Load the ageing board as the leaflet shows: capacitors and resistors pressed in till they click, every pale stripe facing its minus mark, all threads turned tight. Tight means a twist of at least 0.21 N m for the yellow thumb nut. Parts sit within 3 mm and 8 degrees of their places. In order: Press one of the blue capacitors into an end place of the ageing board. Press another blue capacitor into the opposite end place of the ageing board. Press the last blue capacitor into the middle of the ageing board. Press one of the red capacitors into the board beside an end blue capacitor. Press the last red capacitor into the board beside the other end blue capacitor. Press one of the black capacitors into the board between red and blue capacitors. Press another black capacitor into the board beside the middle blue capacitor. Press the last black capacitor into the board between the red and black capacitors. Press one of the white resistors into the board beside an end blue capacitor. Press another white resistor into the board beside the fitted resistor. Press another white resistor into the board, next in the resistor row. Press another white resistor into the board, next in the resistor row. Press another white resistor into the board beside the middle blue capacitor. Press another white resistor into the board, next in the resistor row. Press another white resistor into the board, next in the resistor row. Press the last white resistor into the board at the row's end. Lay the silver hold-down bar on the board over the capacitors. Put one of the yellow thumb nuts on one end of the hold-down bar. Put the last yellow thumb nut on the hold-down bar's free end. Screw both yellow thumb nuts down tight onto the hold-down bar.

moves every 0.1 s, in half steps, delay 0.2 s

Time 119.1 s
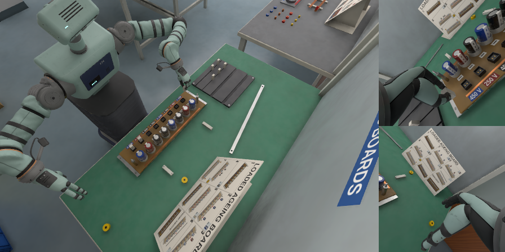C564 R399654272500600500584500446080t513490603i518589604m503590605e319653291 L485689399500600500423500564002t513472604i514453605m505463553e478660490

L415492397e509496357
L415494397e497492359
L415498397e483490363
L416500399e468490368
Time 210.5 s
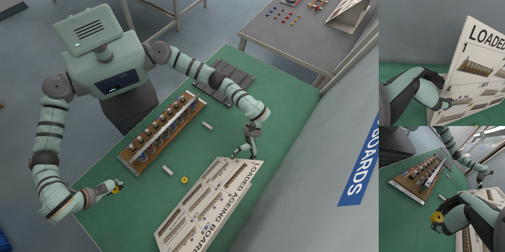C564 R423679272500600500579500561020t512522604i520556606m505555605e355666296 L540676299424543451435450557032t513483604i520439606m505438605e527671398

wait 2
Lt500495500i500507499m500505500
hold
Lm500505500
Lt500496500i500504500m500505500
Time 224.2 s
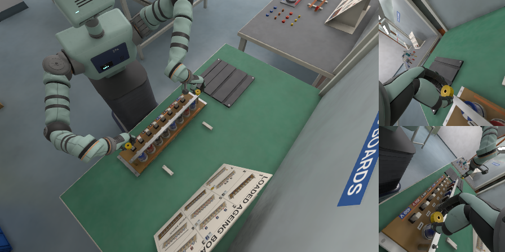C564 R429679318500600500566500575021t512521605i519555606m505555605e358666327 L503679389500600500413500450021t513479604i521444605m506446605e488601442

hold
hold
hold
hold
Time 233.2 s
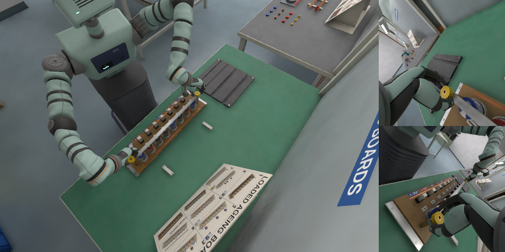C564 R431686304500600501549499587033t513516604i520562606m505562605e369656329 L503686390500600500413500450033t513483604i520438606m505437605e488603443

hold
R497496503i500494500m500495500 Li500506500
Ri500494500m500495500 Lt500497500i500504500m500505500
Rt499499500i500498500m500495500 Lt500502500i500502500
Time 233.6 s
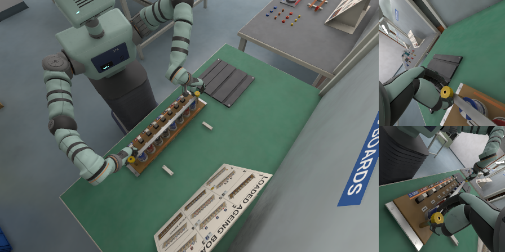C564 R431686304500600500550500587026t513519604i520558606m505559605e369656330 L503686390500600500413500450026t513481604i520443605m505441605e488603442

Rt500503499i499497499m500499499 Li499499500m500505500
Rt500510498i499495498m500497498 L499498501t500497500i499502500m500500499
Rt501515497i499493498m500496498 Lt500491499i499505499m500503499
Rm500495498 Lt501488498i499506499m500504498
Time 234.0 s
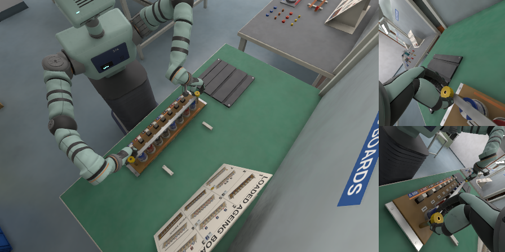C564 R431686304499600500550500587023t513520604i520555606m505556605e369656329 L503686390500600500413500450025t513482604i520444605m505445606e487603442

Rt501513497i499492498m500494498 Lt501490498
R499496504500522500500 L499498501499520501500t501490498i499507498m500506498
R497498503500568500500 L500498503499566501500
R497498503499602499500t501514496i498492498m499493498 L500498503500602500500t501489497i499508498
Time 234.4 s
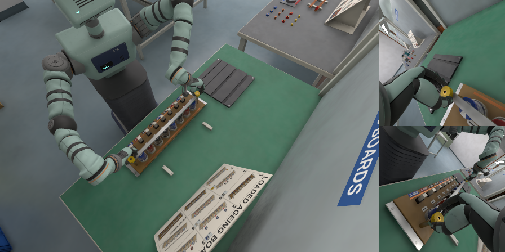C564 R431686304499600500552500586021t513522604i521555606m506556605e369656329 L503686390500600500412500452021t513479604i520445606m505445605e487603442

R497496503499614499500i498491498 L499498501499614499500t501487497m500506498
R499496501499614499500 L499498501497614500500t500485496i499508498m500507498
R497498500500614497500i499491497m500492497e436502498 L499498501499614501500e541550606
R497498500500614497500 L499498504500614500500
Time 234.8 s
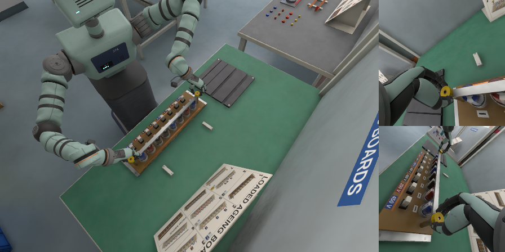C564 R431686304498600499596502527020t512523604i520555606m505557605e350662326 L503686390500600500403500524021t514479604i520445606m505445605e497608458

R496496501500612497500 L499498504497614500500
R496496501499608499500 L499498504499608501500
R496496501499600499500 L500496503499600501500
R496496501499596499500 L500498503497594500500e511536511
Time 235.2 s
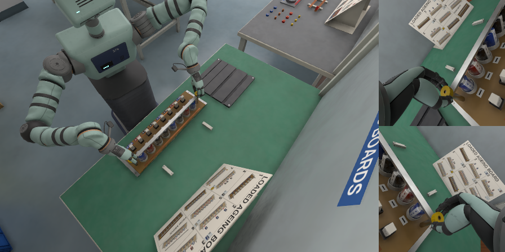C564 R431686305499600500584501446020t513523604i521555606m506557605e339659326 L503686390500600501455499589020t514478604i520445606m505445605e504618480

R496496501500600500500 L500498503497598500500
R496496501499606501500 L500498503499604501500
R497496503499610501500 L500496503499610501500t499487497i498510497m500508497
R497496503499612501500e593436520 L499496501499612501500
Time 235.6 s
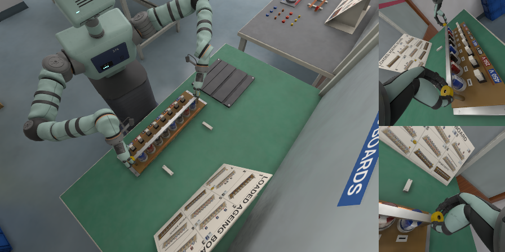C564 R431686304500600501524501403020t514523604i521556606m506557605e348653325 L503686390501600501528499596020t514477604i521444606m505445605e506624484

R496494501497580503500 L499496501499582501500e512540438
R494494503497534503500e535468513 L499496501499536501500
hold
hold
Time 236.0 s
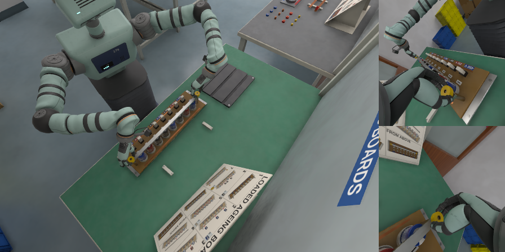C564 R431686304500600500459500409020t514522604i521555605m506556605e365641328 L503686390500600499581501558020t514477604i520444606m505445605e509632473

R497496503500500500500
hold
hold
hold
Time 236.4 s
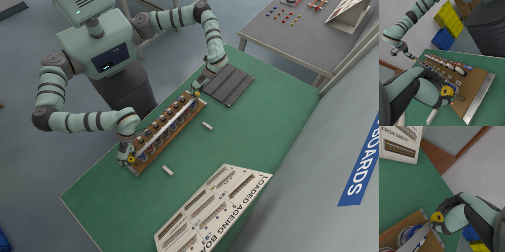C564 R431686304500600500458500409020t514522604i521555605m506556605e366639329 L503686390500600499582501557020t514477605i520444606m505445605e509633473

hold
R497496503
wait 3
R496496504500498500500t500508498i498494499m500496499 L500498503501498501500t499492498i499506498m500505498
R496496504500496500500t500501500i500499500m500499500 L500498503501496501500t500499500i500501500m500501500
R496496504500490500500t500499500i500501500m500501500 L499498501500490500500t500501500i500499500m500499500
R496496504500478500500t500499500i500501500m500502500 L497498503501478499500t500502500i500499500m500499500
R497498503501444501500t499498500i500501500m500502500 L499498504501442499500t500502500i500498500m500498500
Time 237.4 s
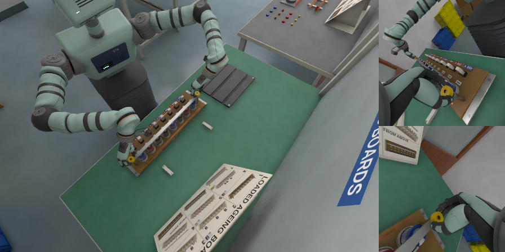C564 R431686304500600500460500408022t515521605i521556606m506557605e365639329 L503686390499600499581501559022t514478605i520443606m505444606e509633473

R497498503501408501500t499497500i500502500m500502500 L499498501500408500500t500503500i500498500m500498500
R496496501501396499500t499496500i500505499m500504500 L499496501500396500500t500504500i499495500m500495500
R497496500500396497500t499497500i499505499m500504500 L499494501500396500500t499503500i499495499m500495499e486462528
R497498500499398499500i498503499m500502500 L497494500497400500500i500497499m500497499
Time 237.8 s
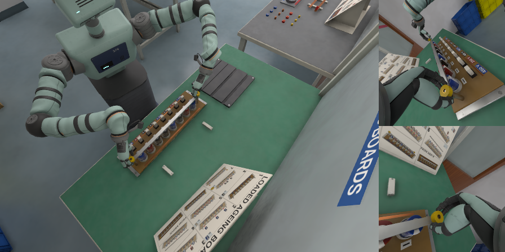C564 R431686305499600501509501400028t514519604i522560606m506560606e356646326 L503686390500600501542499591028t514481605i521441606m505441606e508630481

R497498500500400500500t499499500i499501500 L496496499497402500500i500500499
R499498501501398499500i499499500 L497496500500398500500i500501500m500501500
R500498500501394499500i500499500 L497496500500392500500
R499496499501390499500 L499496499499390499500
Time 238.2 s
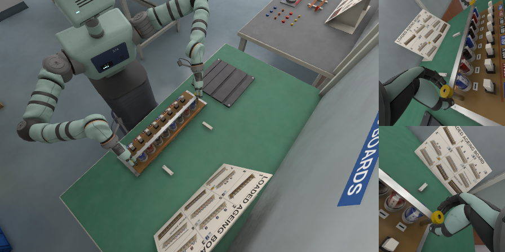C564 R431686305498600500576501435033t513517604i520563605m506563606e341654325 L503686391499600501468499595033t513483605i520437605m505437605e505623485

R499496499501388499500 L499496499500388497500e486462401
R500498500501388499500 L499496499500386497500
R500496503501388499500 L500494500503386497500
R499496504501392499500 L500496503503392497500
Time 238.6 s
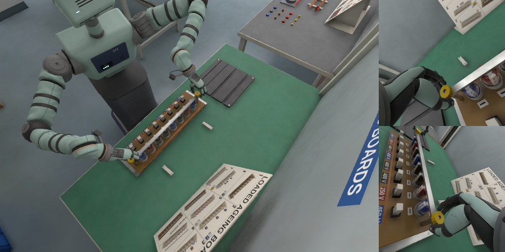C564 R431686304499600499599501512033t513517604i520562605m506562606e341659325 L503686390498600499408499540033t513483605i520438605m505438605e504617471

R500496503500400500500 L497496503503400497500e445458402
R501496504499414501500 L497496503503414500500e425446405
R500494506499450501500 L499492501501448499500
Le473486470
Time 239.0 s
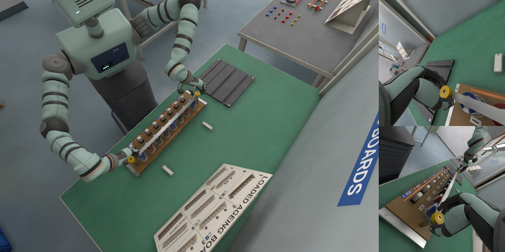C564 R431686304501600500561499579033t513516604i520562605m506562606e360657327 L503687390499600500407499464033t513483605i520438605m505438605e495608449

hold
hold
Rt500503500i500497500m500496500 Lt500496500i500503500m500503500
Rt500505500i500496500m500494500 Lt500494500i500505500m500505500
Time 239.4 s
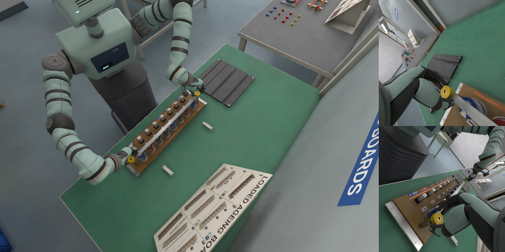C564 R431686304500600500550500587033t513516604i520562605m506562606e368654329 L503686390500600500413500450033t513483605i520438605m505438605e487602442

Ri500496500 Lm500505500
Rt500504500i500496500m500494500 Lt500497500i500505500m500505500
Rt500499500i500496500m500497500 Lt500500499i500505500m500505500
Ri500496500m500499499 Li500505500m500500499
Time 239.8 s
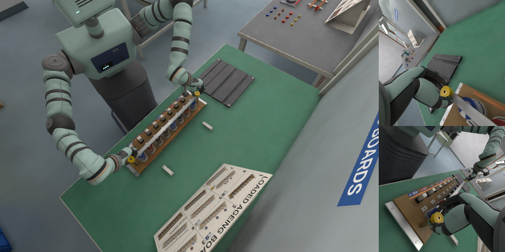C564 R431686304500600500550500587025t513520605i520558605m506558606e368654329 L503686390500600500413500450025t513479605i520442605m505442605e487602442

Ri500496500 Lt500494499i500501500m500502499
Rt500504499i500499500m500496499 Lt501487498i499502499m500504499
Rt500510498i499497499m499494498 Lt501486498i499503499m500505499
Rt500512497i499496498m499493498 Lt500490498m500504499
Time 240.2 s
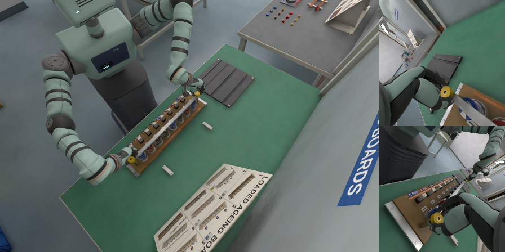C564 R431686304500600500550500587024t513519605i520555605m506557605e368654329 L503686390500600500413500450023t513480604i520445606m505444605e487602442

R497498503500510500500i499495499m499493498 L500496503500510500500t500489497i500504499m500505498
R497498503500552500500i499495499 L500498503500552500500
R497496503500594500500t501511498m500492498 L500498503500594500500
R497496503500612500500t501512497i499494498m500491497 L500496503499612501500t500487497i499505499m499505498
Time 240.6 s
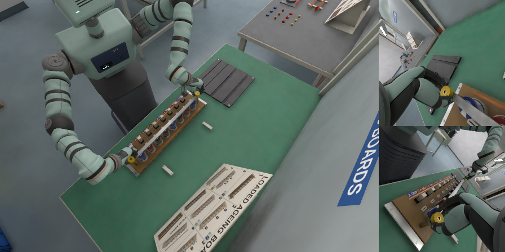C564 R431686304500600500557500582021t513522604i520555605m505556605e367655329 L503686390500600500409500458022t513478605i520444605m506444605e487602443

R499498501499616499500t502513497i499493498m500490496 L500498503497614500500t500486496i499506498m499506498
R497498500499616499500 L500498503497614500500t500485496m500507498
R496498501500614497500e451486498 L500496503500614500500
R496498501500612497500 L500496503499614499500
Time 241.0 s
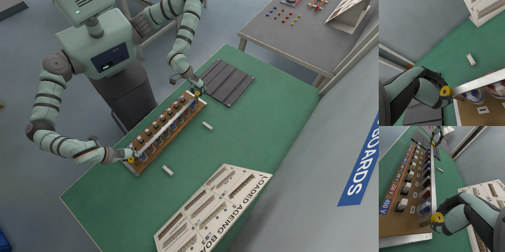C564 R431686304498600499599502513020t513522604i520555605m505556606e345659326 L503686390499600500408499538021t514478605i520444605m505444605e499609462

R496498501500610497500 L500498503497612500500m499507497
R496496501499604499500 L500496503499606501500
R497496503499600499500 L500496503499598501500e511538520
R497498503500602500500 L501496501497600500500e518554501
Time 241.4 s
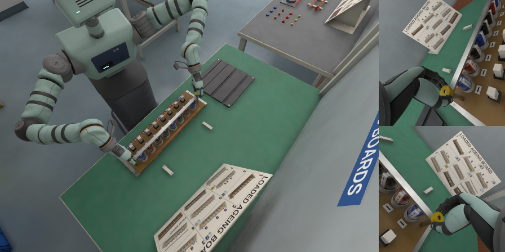C564 R431686304499600500576501435020t513523604i520556605m506557606e339654325 L503686390500600501468499595021t514477605i520444605m505444605e504619482

R496498504500610500500 L501496501499608501500
R496496504499614501500 L500496503499614501500
R497496503499614501500 L499496501497616503500
R497496503497586503500t498512497 L497496500497586503500t498487496i499509498
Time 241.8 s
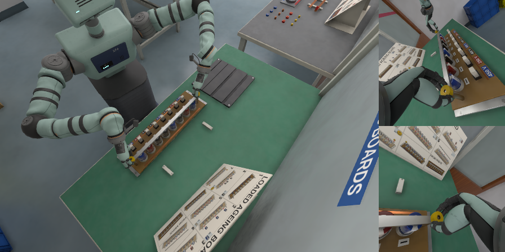C564 R431686304501600501506501400020t515523604i520556605m506556606e351647325 L503686390501600501544498590021t515477604i520443605m505444605e507628483

R497494503497540503500 L497496500499540501500
hold
hold
R497496503
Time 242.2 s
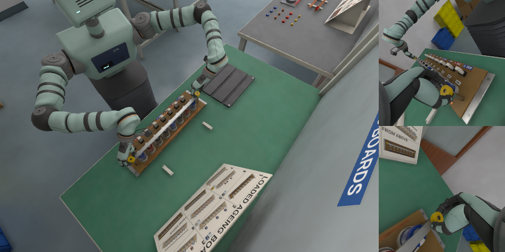C564 R431686304500600500458500409021t514522604i520555605m506556605e366639329 L503686390500600500582500557021t514476604i521443605m505443605e509634473

hold
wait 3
R496496504500498500500t499507498i500496499m500495498 L499496501500498500500t499493498i499504499m500505498
R496498504500496500500t500501500i500499500m500499500 L499496501500496500500t500499500i500501500m500501500
R496498504500490500500t500499500i500501500m500501500 L499496501500492500500t500501500i500499500m500499500
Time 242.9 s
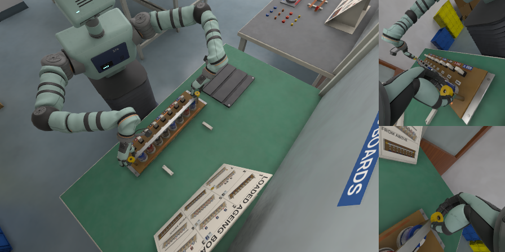C564 R431686304500600499458499409021t514522604i520555605m506556605e366639329 L503686390500600500582500558021t513477604i521444605m505443605e509634473

R496496504500478500500t500499500i499502500m500502500 L499496501500480500500t500501500i500498500m500498500
R497498503503444500500t499498500i499502500m500502500 L499498501500442500500t500502500i500498500m500498500
R497498503503408500500t499497500i500502500m500502500 L497498503501406499500t500503500i500497500m500497500
R496496501500396500500t499496500i500504500m500504500 L496494501500396500500t500504500i500496500m500497500
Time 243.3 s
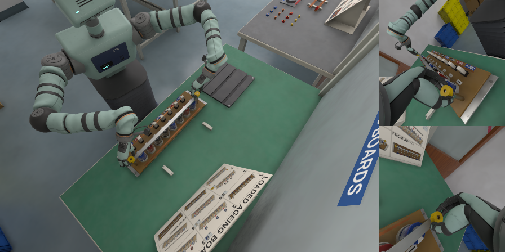C564 R431686304500600500472500404025t514520605i520558606m506558606e364640328 L503686390500600500573500569025t513479605i521441606m505441605e509633474

R496496501499396499500m500504499 L496494501497398500500t500504500
R497498500500398497500 L497496500499400499500i499499500e489464511
R499498499501402499500m500501500 L497496500499402499500
R499498499501400499500 L497496500500400500500t499501500m501500500
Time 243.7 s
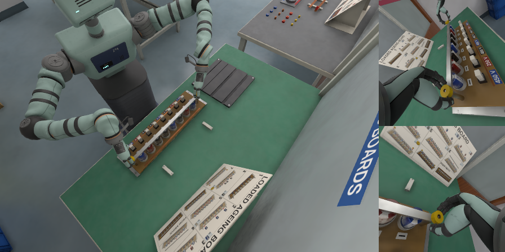C564 R431686305499600500547501412032t513517605i520562606m506562605e347650325 L503686391500600501504499600032t513482605i521437606m505438605e506628485

R499498501501394499500m500499500 L497496500500394500500
R499496499501390499500 L499496499499388499500
R500496500501388499500 L499496499500386497500
R499496501501388499500 L500496500500388497500e476458391
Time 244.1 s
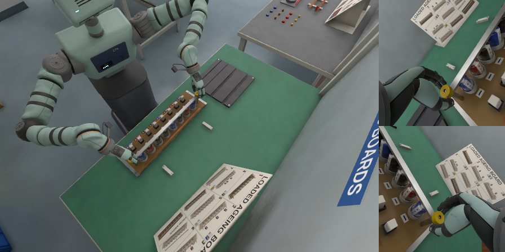C564 R431686305498600500595502470033t513516605i520563606m506562605e338656325 L503686390498600500433498574033t513483605i520438606m505438605e505622480

R499496501501388499500 L499494501501388496500
R500496503501394499500 L499494501503394497500
R501496504501402501500i500499500 L497496503504402499500e447460401
R500496506501414501500 L497498503503414500500e421438404
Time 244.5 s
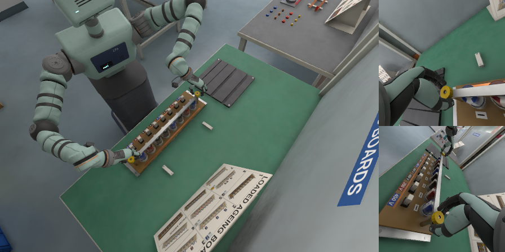C564 R431686304500600500586500552033t513516605i520563606m506562605e349659326 L503686390499600499400499499033t513484605i520438606m506438605e501614460

R500494506500448500500 L499494501501448499500e434450433
R497492506497482500500 L499488501500480497500
hold
R499496504
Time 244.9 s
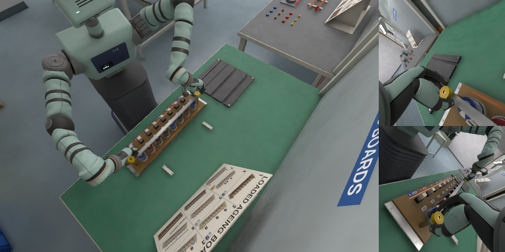C564 R431686304501600501550499587033t513516605i520562606m506562605e367654329 L503686390499600499413499451033t513484605i520438606m506438605e488603443

Rt500503500i500496500m500497500 Lt500497500i500504500m500503500
Rt500505500i500494500m500495500 Lt500495500i500506500m500505500
Ri500494500 Lt500495500i500506500m500505500
Rt500505500i500494500m500495500 Lt500495500i500506500m500505500
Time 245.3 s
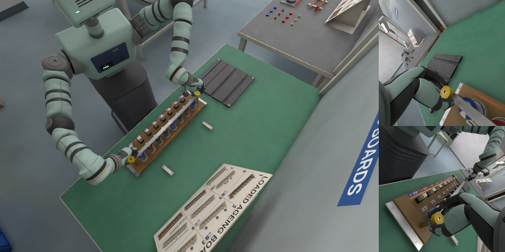C564 R431686304500600500550500587030t513518605i520560606m506561605e367654329 L503686390500600500414499450030t513482605i520440606m506440605e487602442

Rt499504500i500494500m500498500 Lt500501500i500506500m500505500
Rt500503499i500497499 Lt500497499i500503499m500501499
Rt500508498i499495498m499496498 Lt501491497i499504498m500503498
Rt501514496i499493497m499494497 Lt501484496i499506498m499505498
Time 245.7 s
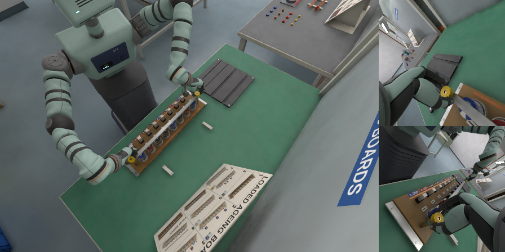C564 R431686304500600500550500587022t513521605i520555606m506557606e367654329 L503686390500600500414499450024t513481605i520445606m506444606e487602442

R497496503500508500500t501515496m500494498 L499496501500508500500t501484496i499507498m499506498
R497496503500548500500t501515496i499491498m500493498 L500496503500548500500i499508498
R497496503500590500500 L500496503500592500500m500506498
R497496503500610500500 L500496503499612499500
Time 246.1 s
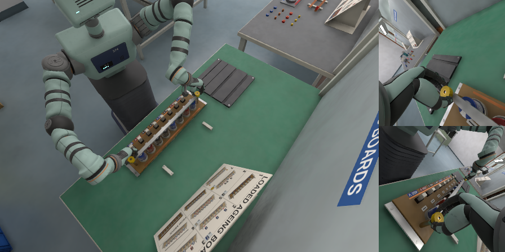C564 R431686304500600500556500583020t513522604i521555605m505557605e367654329 L503686390499600500410499457021t513478604i520445605m505444605e487602443

R499496501500616500500t503514496 L500496503497614500500
R499496501499616499500 L500498503499614501500
R497498503500614497500e448486498 L500496503500616500500
R497496503500612497500 L500496503499614499500
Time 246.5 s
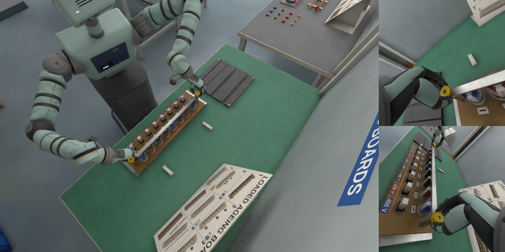C564 R431686304498600500599502515020t512523604i521555606m505557605e346659325 L503686390499600500407499537021t513478604i520445605m505445605e499609462

R497496503499610499500 L499498504497610500500e510532567
R497496503499602499500 L499496504499602501500
R496496501499594499500 L500496503497594500500
R496496501499594499500 L501496501497592500500e517550506
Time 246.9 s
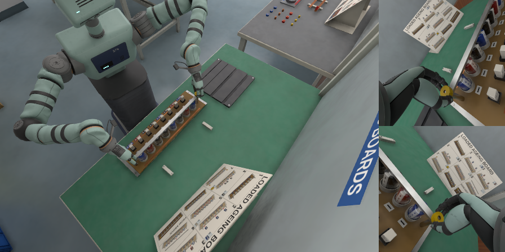C564 R431686304499600500577501437020t512523604i521555606m505557605e339653325 L503686390500600501465499594021t514478604i521444606m505444605e504618481

R496496501499600501500t503513496i497490496m500492497 L501496501499598501500
R497496503499606501500 L500496503500606503500t498487496i498509497
R497496503499612501500 L499496501499612501500
R497494503499600501500 L499496501497602503500
